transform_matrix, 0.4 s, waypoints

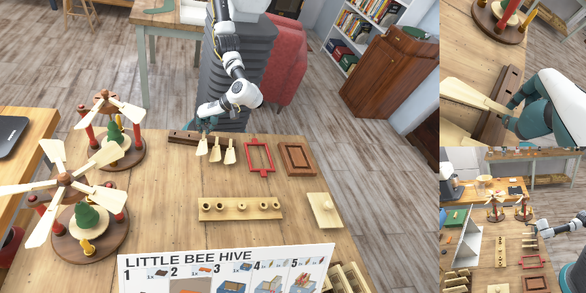R 527 -280 66, 4 -3 -100, -34 -94 1, 1, tips 15 35 124, 17 57 126, 6 44 66, -10 41 58, -21 40 53. Base. Camera 1149 -486 714, -61 28 -74, 24 96 17
matrix: 0.940 -0.338 0.043 0.527 -0.337 -0.941 -0.028 -0.280 0.050 0.012 -0.999 0.066; gripper: 0.001; thumb: 0.015 0.035 0.124; index: 0.017 0.057 0.126; middle: 0.006 0.044 0.066; ring: -0.010 0.041 0.058; little: -0.021 0.040 0.053
base: 0.000 0.000 0.000

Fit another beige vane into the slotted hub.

matrix: 0.966 -0.255 0.046 0.528 -0.254 -0.967 -0.030 -0.290 0.052 0.017 -0.998 0.078; gripper: 0.000; thumb: 0.017 0.049 0.120; index: 0.019 0.043 0.121; middle: 0.006 0.045 0.063; ring: -0.010 0.042 0.056; little: -0.021 0.041 0.051
